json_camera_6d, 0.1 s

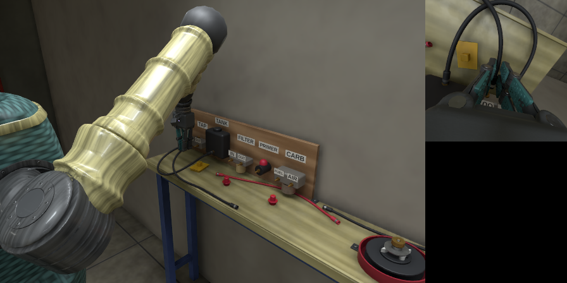R -117 17 1289, 1 93 36, -74 -23 63, 12. Camera 565, -2 -93 -36
{"arm": {"position": [-0.117, 0.017, 1.289], "rotation": [-0.673, 0.271, -0.688, -0.739, -0.230, 0.633], "gripper": 0.012}}

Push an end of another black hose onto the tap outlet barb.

{"arm": {"position": [-0.118, 0.026, 1.293], "rotation": [-0.725, 0.254, -0.640, -0.689, -0.250, 0.680], "gripper": 0.000}}
